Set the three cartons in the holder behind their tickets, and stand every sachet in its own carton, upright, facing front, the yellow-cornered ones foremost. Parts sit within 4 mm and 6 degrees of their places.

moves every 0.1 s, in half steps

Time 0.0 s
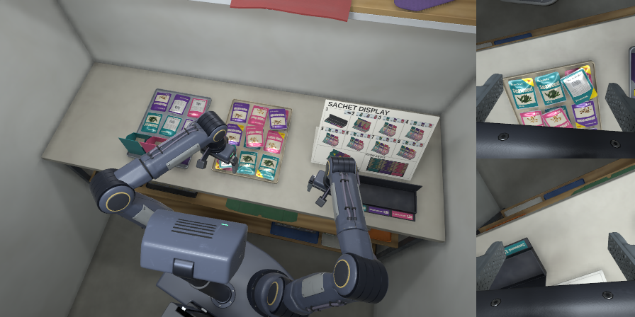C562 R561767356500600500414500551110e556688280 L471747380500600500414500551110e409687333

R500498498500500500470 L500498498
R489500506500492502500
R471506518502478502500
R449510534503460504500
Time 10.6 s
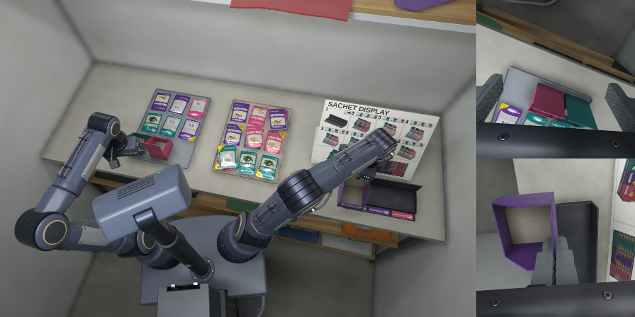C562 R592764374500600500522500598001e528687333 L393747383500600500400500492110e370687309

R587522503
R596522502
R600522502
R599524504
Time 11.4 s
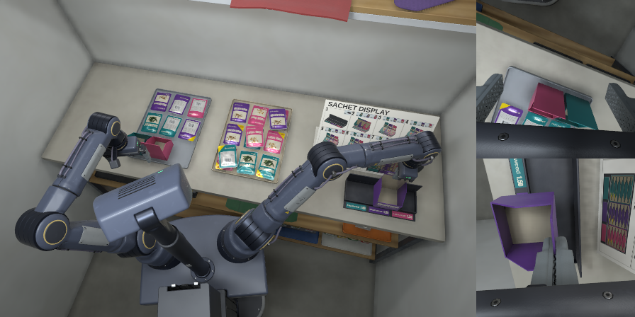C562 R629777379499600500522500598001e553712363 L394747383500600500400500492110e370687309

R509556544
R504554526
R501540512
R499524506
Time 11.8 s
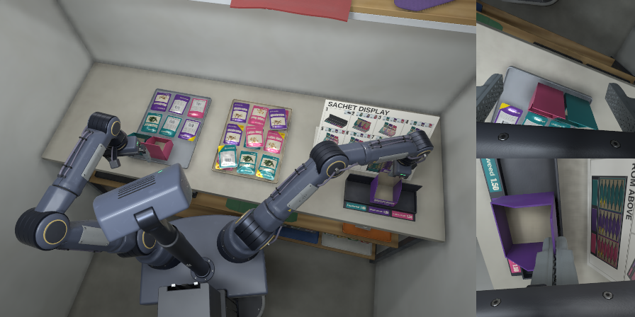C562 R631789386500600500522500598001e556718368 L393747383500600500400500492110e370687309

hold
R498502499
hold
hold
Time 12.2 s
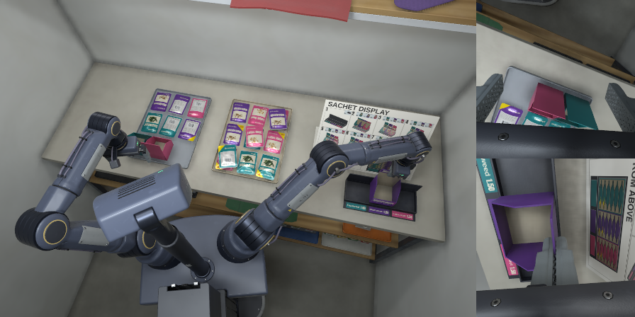C562 R631791387500600500522500598001e556718368 L393747383500600500400500492110e370687309

hold
hold
R497494497
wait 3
R498500499
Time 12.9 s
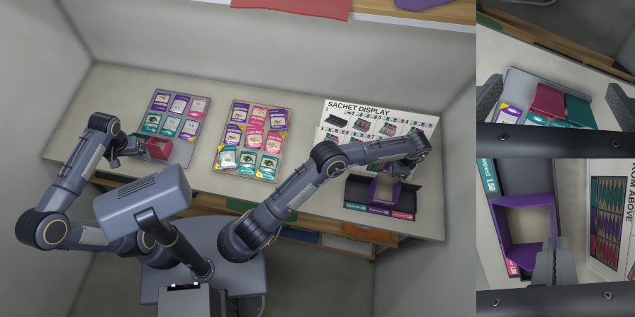C562 R631790387500600500522500598001e556718368 L393747383500600500400500492110e370687309

R498504499
R499508497500498500500
R497508497
R497508497
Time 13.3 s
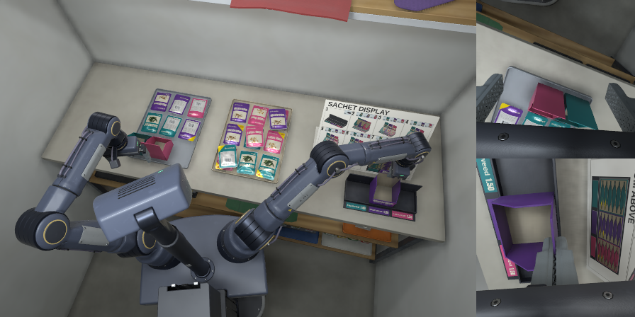C562 R631792387500600500521500598001e556719368 L393747383500600500400500492110e370687309

R498508499
R498508499
R497508497
R497508497
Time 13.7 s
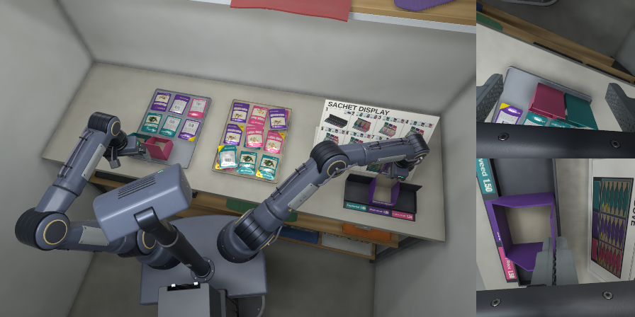C562 R631794387500600500521500598001e556719368 L393747383500600500400500492110e370687309

R497508497
R497508497
R499508497
R499498497
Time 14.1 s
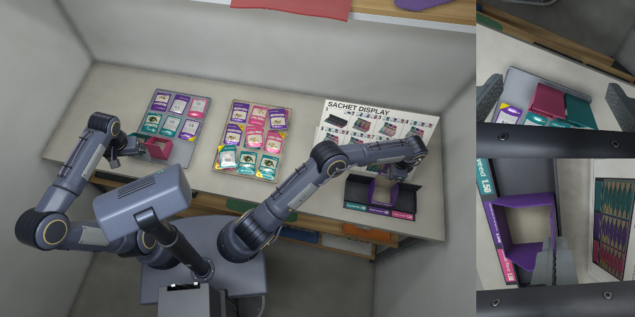C562 R630796386500600500521500598001e556719369 L393747383500600500400500492110e370687309

R498498499
hold
hold
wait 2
R497498497500500500517 L498500495
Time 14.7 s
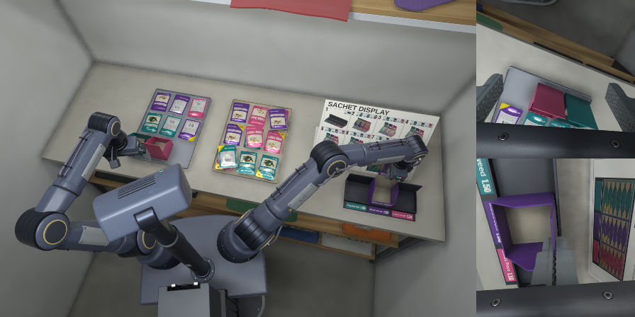C562 R630796387500600500521500598001e556719369 L393747383500600500400500492110e370687309

L497504483
R498492499 L495510467
R498468499 L494514451
R495442497 L493516444
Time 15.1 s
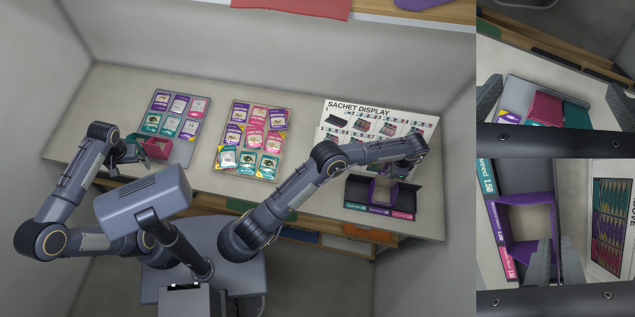C562 R630792387500600500521500598017e556719368 L393750376500600500400500492110e371688302

R471434500503490499500 L493514448
R443440505504478500540 L493512457
R409458511506464501540 L496506476
R386474514507456499540 L498502490
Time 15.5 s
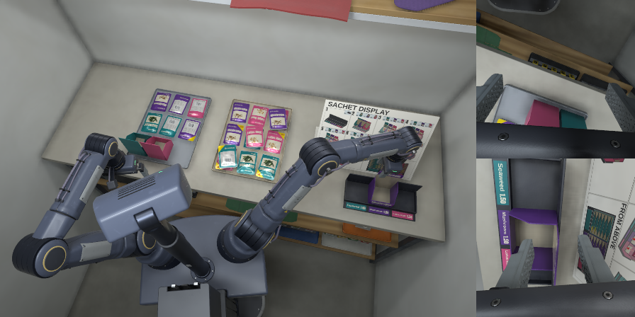C562 R616781388500600504501496600054e546706364 L392752369500600500400500492110e372690294

R374484515505452498533
R370488515505450498500
R372490516505450498500
R369492517505448498500
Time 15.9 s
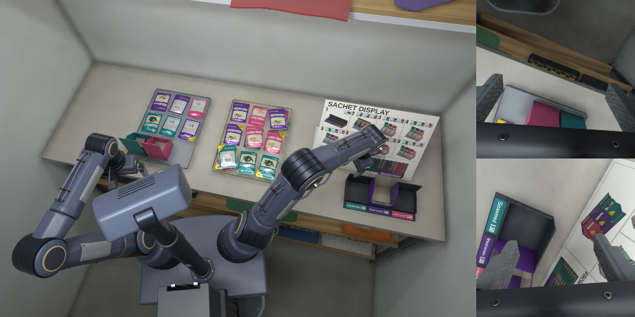C562 R588779392500600508464493593080e531691347 L392752369500600500400500492110e371690294

R373494517503452497500
R373494517503452497500
R369494517504450495500
R371496518503452495500
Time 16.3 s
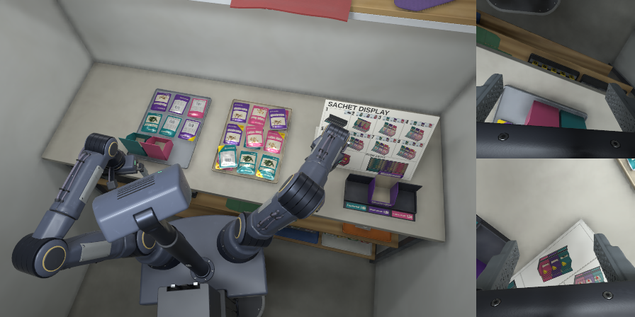C562 R561778396501599511433492574080e528687328 L392752369500600500400500492110e372690294

R370496519502452496500
R372496520500450496500
R373496518500450496500
R373498517500452496500
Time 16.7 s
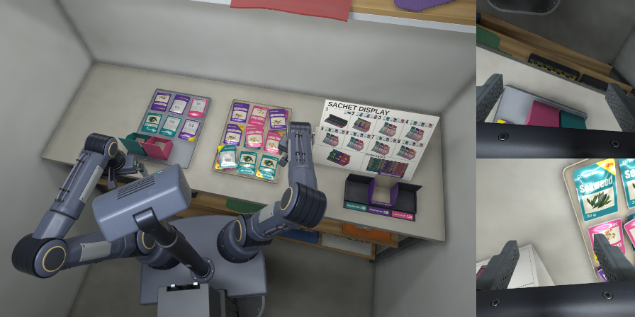C562 R533778400501599511410496544080e529687322 L392752369500600500400500492110e371690294

R373498518500452496500
R372498520500452496500
R374498519500452496500
R372498520497450497500
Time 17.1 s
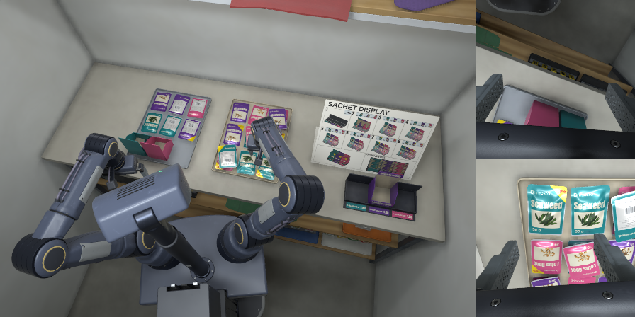C562 R506777404501599511400500509080e528687329 L392752369500600500400500492110e372690294

R372498520497452497500
R372498520499452497500
R374498521499452497500
R374498521497452497500
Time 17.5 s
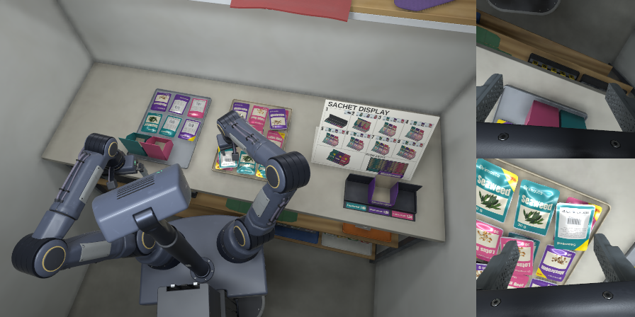C562 R478777409501600510404503473080e521686344 L392752369500600500400500492110e372690294

R372500520497452497500
R372500520497450497500
R372498520497450497500
R374498521496452498500
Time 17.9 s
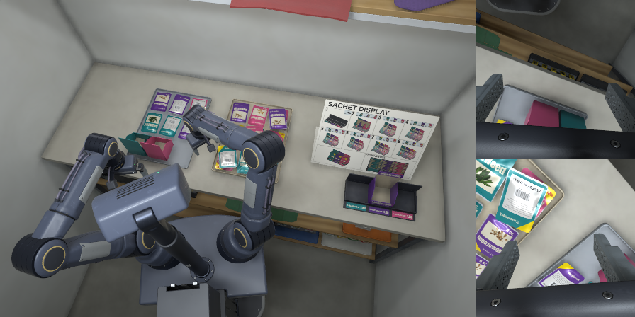C562 R450777414501600507420505440080e506688360 L392752369500600500400500492110e371690294

R376498520496454498500
R374498521496452498500
R375498522496452500500
R374498521496450500500
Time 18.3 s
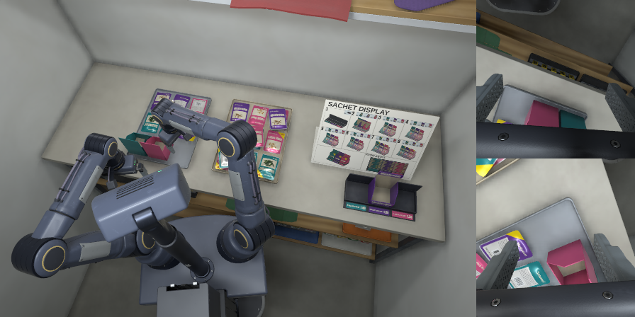C562 R423777419500600503446503416080e488696374 L392752369500600500400500492110e371690294

R383498519496454500500
R391498516496458500500
R412500514497466501500
R431500512497474501500
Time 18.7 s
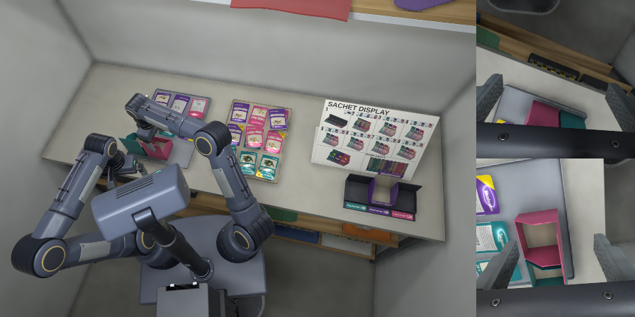C562 R401777422501600500473500404080e469708382 L392752369500600500400500492110e372690294

R464498507499486502500
hold
hold
R503498497
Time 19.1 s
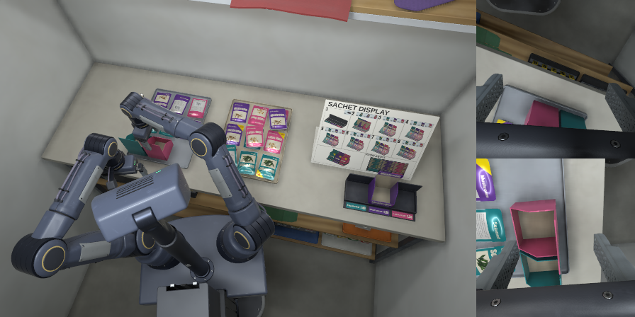C562 R398777423500600500477500403080e465712383 L392752369500600500400500492110e372690294

R501498498500500500500
hold
L503498497
hold
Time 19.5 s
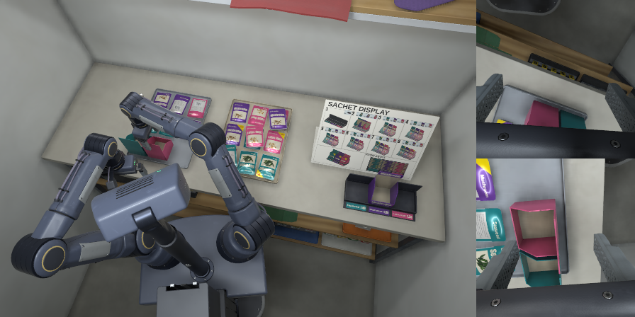C562 R398777423500600500477500403080e465712383 L392752369500600500400500492110e372690294

hold
L503498497
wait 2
R488518501500500500460
R473538505500500500460
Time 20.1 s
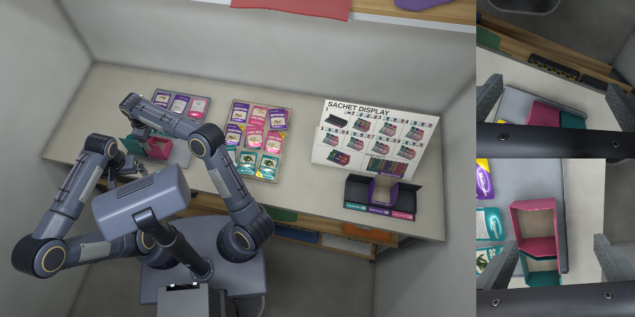C562 R396780423500600499477499403080e464713383 L392752369500600500400500492110e371690293

R468550507500500500460
R473550505
R487548500
R496546498502500501460
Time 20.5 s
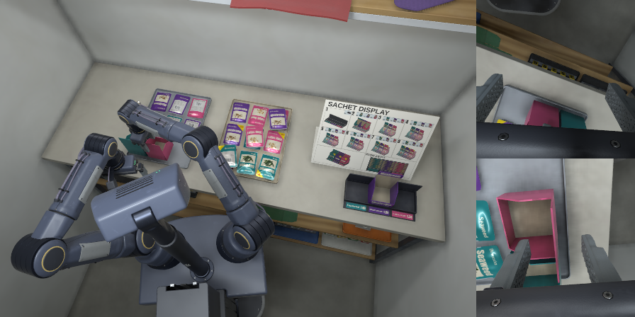C562 R391791425500600499477500403047e458720385 L392752369500600500400500492110e371690293

R503538499502502501472
R503530497
R503514499
hold
